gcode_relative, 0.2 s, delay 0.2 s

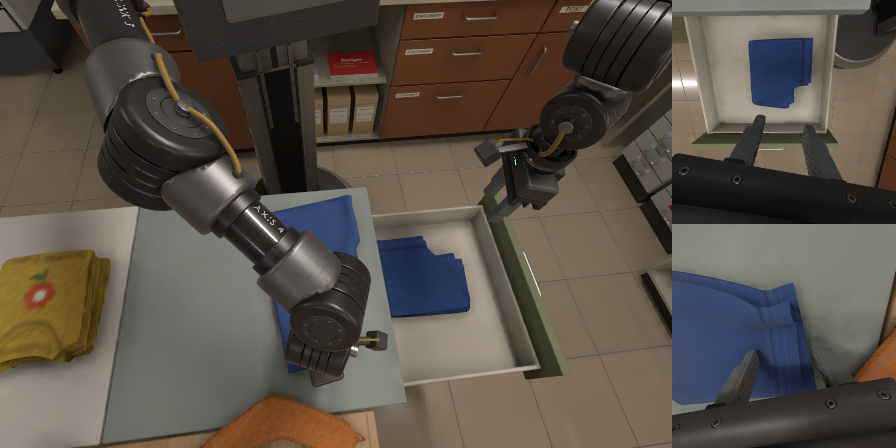R 630 -130 873, -10 1 -99, 99 -9 -10, 62. L 536 225 1022, -2 -8 -100, -88 47 -3, 44. Base. Camera 719 -149 1523, -42 19 -89, 36 93 3

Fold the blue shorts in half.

T1 G91 G1 X-0.9 Y0.2 Z-3.6
